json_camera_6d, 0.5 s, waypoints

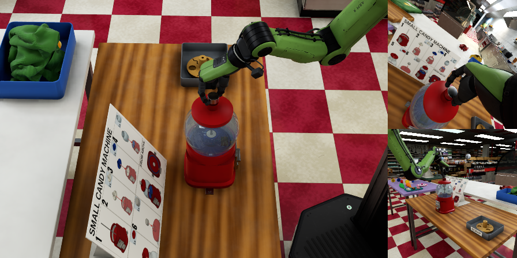R 52 -86 1479, -1 64 77, -100 -4 3, 7, tips -2 31 125, 32 62 125, 6 44 69, -10 42 61. Base. Camera 1406, 1 -64 -77
{"arm": {"position": [0.052, -0.086, 1.479], "rotation": [-0.049, 0.766, -0.641, -0.999, -0.042, 0.026], "gripper": 0.007, "thumb": [-0.002, 0.031, 0.125], "index": [0.032, 0.062, 0.125], "middle": [0.006, 0.044, 0.069], "ring": [-0.010, 0.042, 0.061]}, "base": [0.000, 0.000, 0.000]}

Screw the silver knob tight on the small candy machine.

{"arm": {"position": [0.051, -0.087, 1.479], "rotation": [-0.063, 0.769, -0.636, -0.998, -0.054, 0.032], "gripper": 0.000, "thumb": [0.012, 0.039, 0.123], "index": [0.024, 0.054, 0.122], "middle": [0.006, 0.045, 0.068], "ring": [-0.010, 0.042, 0.061]}, "base": [0.000, 0.000, 0.000]}
